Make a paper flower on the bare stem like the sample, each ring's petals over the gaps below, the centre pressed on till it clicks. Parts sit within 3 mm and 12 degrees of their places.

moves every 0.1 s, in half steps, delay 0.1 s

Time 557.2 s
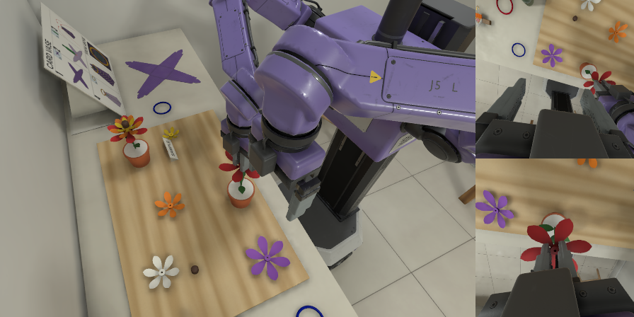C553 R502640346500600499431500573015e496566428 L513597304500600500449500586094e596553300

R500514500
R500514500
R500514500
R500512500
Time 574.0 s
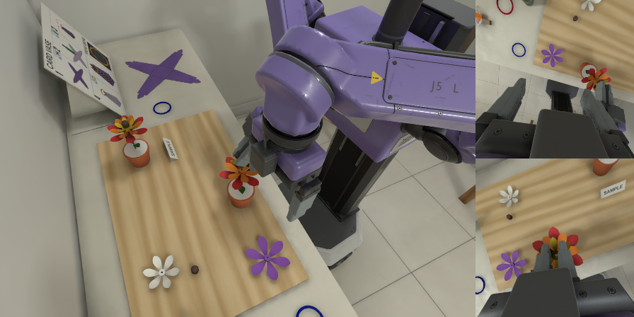C553 R500635346449585489478499597015e519547426 L513597304500600500449500586094e596553300

hold
hold
R500500500
hold
R498504501500502500500
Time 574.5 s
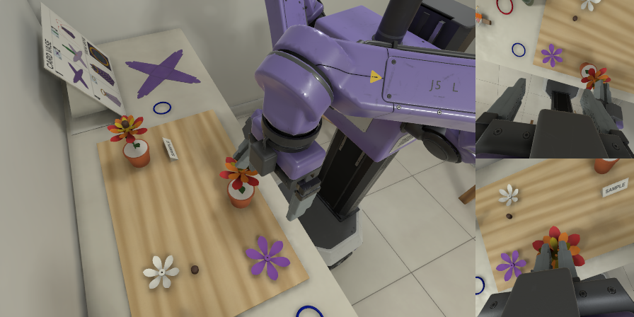C553 R500636346449585489478500597015e519548425 L513597304500600500449500586094e596553300

R499506503500504500500
R499510503
R500510500
R500510500
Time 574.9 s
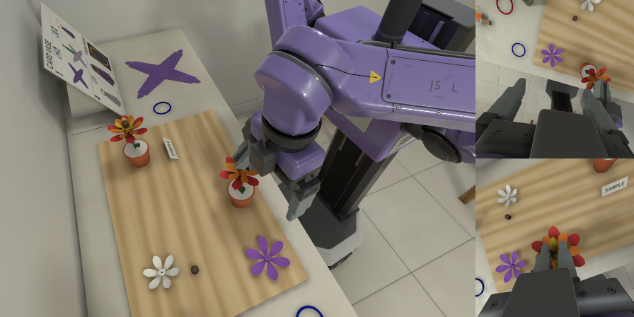C553 R499638346449585489479500598015e519548424 L513597304500600500449500586094e596553300

R500508500
R501510502
R501512502
R500514500
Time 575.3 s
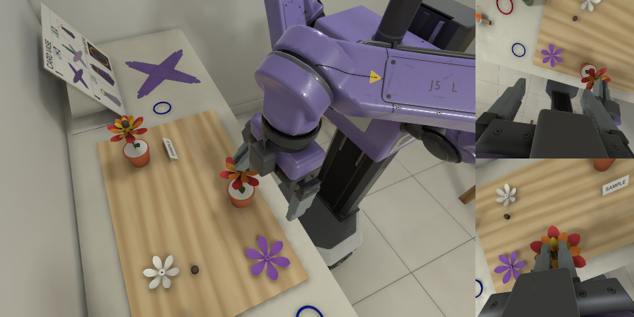C553 R499640346449585489479500598015e519548423 L513597304500600500449500586094e596553300

R500514500
R500514500
R500512500
R500508500
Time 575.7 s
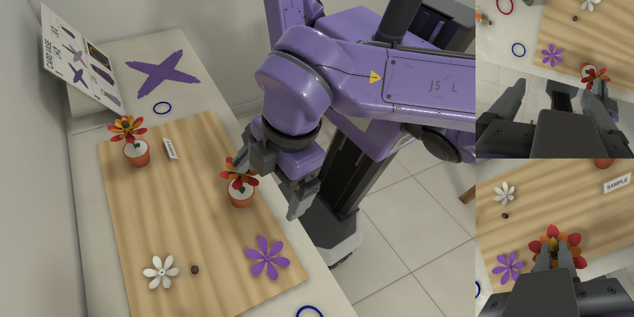C553 R499642346449585489479500598015e519549421 L513597304500600500449500586094e596553300

hold
hold
R500502500500500500505 L483524496500498500460
R503496501 L466550493500498500460
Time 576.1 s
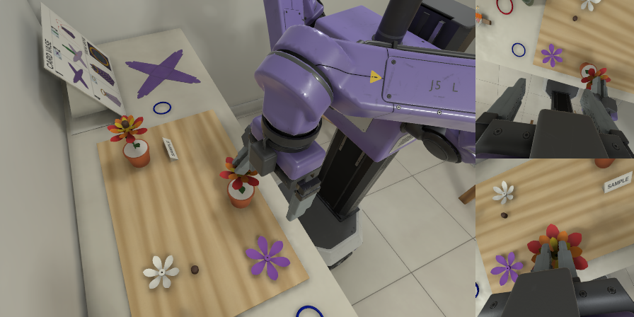C553 R499643346449585489479500598015e520549421 L513597304500600500449500586094e596553300

R515474504498500501500e504490514 L448578490500496500460
R529450511499500498500e508480534 L438590488500492500474
R531438536502492490500e489478568 L436598489500490500500
R526446565506482480500e463486599 L437598491501490502500
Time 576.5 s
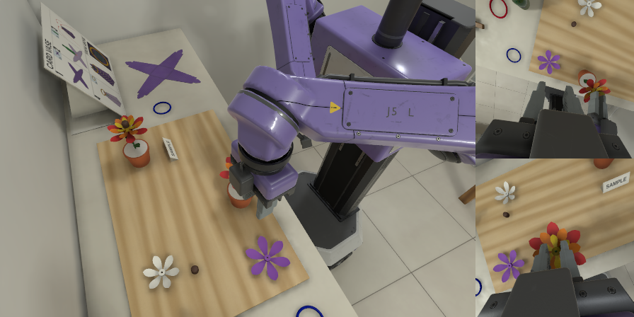C553 R503637347449586489479500598020e520546427 L504612302501600500446500584030e586558299

R512458587508476473500e437502621 L435600491499492503500
R502472595511474469500 L434600490499492503500
R497480597512472467500 L436602489498492501500
R495484598514472468500 L440604487500490500500e435560507
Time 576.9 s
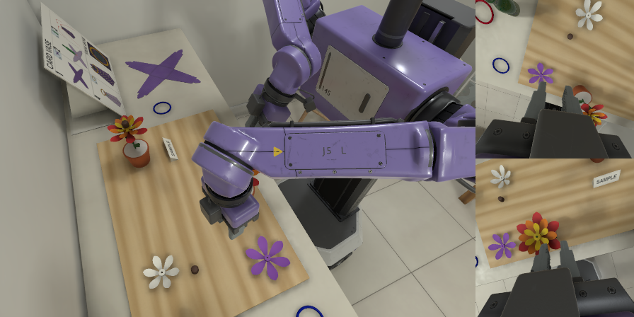C553 R505630363466593487465501593020e509548450 L492630300500600500441500581030e574567300

R494488601517472469500 L441604489501490502500e436566508
R493492604519472470500 L443606490499490503500e439570511
R493498604519472470500 L445606489499492503500e442572517
R492502602520474471500 L450608491499492503500e444576518
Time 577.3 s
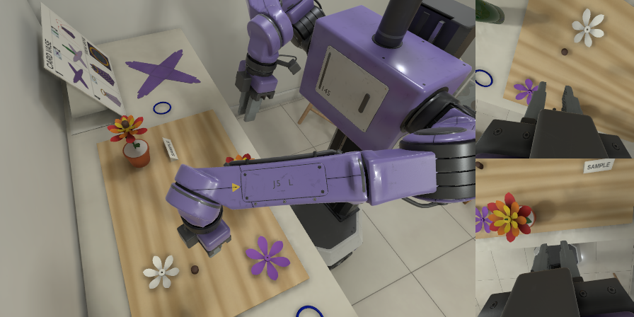C553 R504627381487599491448501586020e502557470 L481649298501600500436500577030e562580302

R491516585515482480500 L457608491499492503500e452578519
R492526562510488489500 L466606493e458576518
R497524534507494495500 L478590494498496501500
L488568497
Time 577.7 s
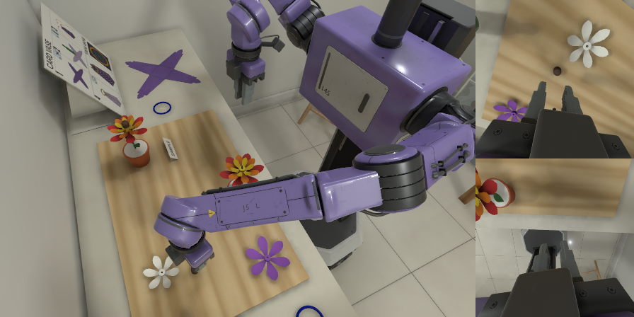C553 R503629394499600498440501580020e500563479 L475667297500600500434500575030e555591305

L496538500
L499516498501500502500
L500502500
hold
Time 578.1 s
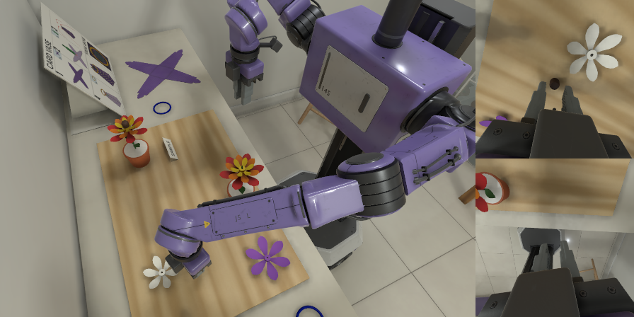C553 R503631396500600500439500579020e500564479 L473676296500600500433500574030e553597306

hold
L500508500
L500518500
L500526500
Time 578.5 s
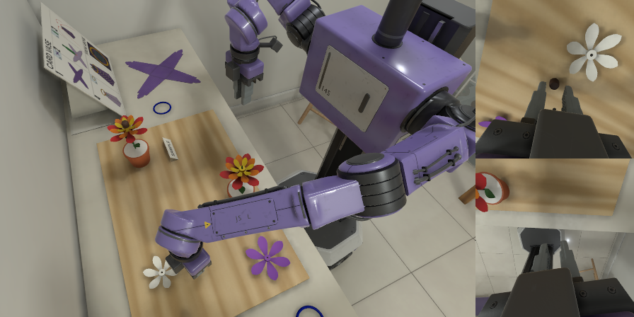C553 R503631396500600500439500579020e500564479 L473677296500600500433500574030e553598306

L500524500
L500518500
L500512500
L500506500
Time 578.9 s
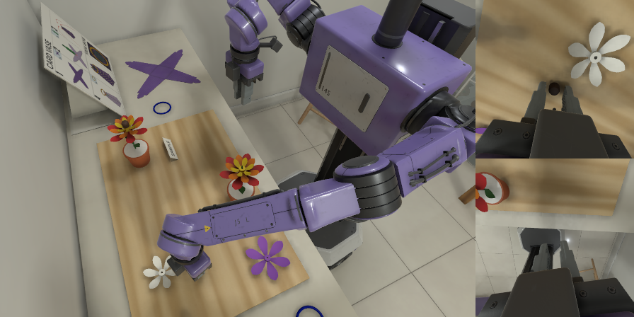C553 R503631396500600500439500579020e500564479 L473681296500600500433500574030e552600307

hold
hold
L500500500500500500470
hold
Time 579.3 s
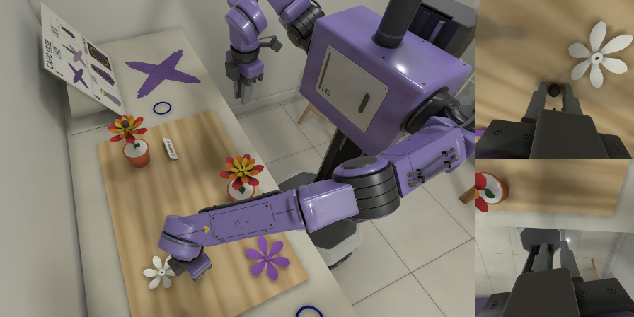C553 R503631396500600500439500579020e500564479 L473681296500600500433500574029e552600307

hold
hold
L502494499
L504468505
L507436512
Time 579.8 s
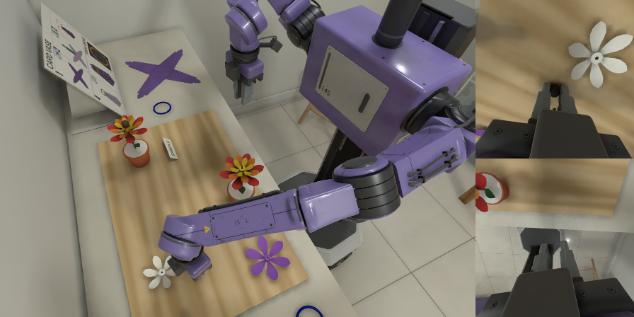C553 R502631396500600500439500579020e500564479 L473680296500600500433500574018e552599307

L519410533e527426486
L529400551500498500500e536414487
L540400567e542408490
L545406577e541412499
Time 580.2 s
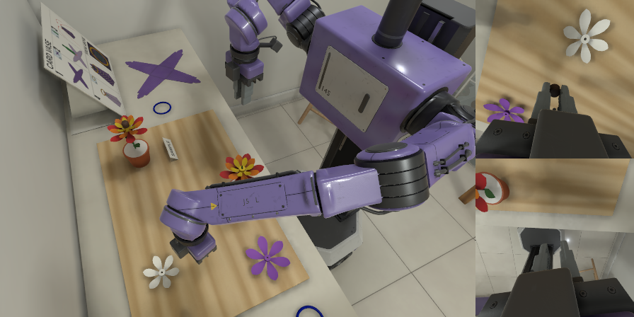C553 R503631396500600500439500579020e500564479 L477663304499600500432500574018e558583304

L550412583
L550416585
L552420589
L552424593501498497500e538436523
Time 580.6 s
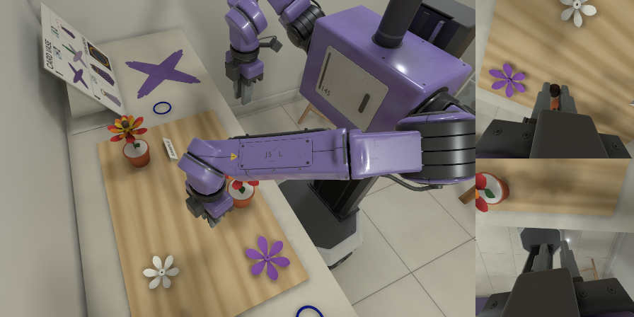C553 R503631396500600500439500579020e500564479 L486647320499600500432500574018e566568306

L553430597e536442523
L555436596e535446526
L555448596e533450529
L554466592e526460530
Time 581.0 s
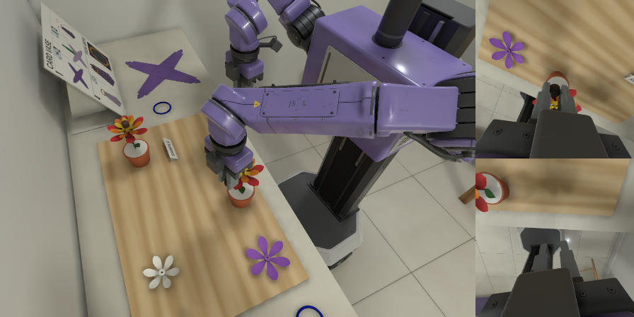C553 R503631396500600500439500579020e500564479 L496635337499600500432500573018e573557311

L539498570
L524526544
L510528518
L502516505
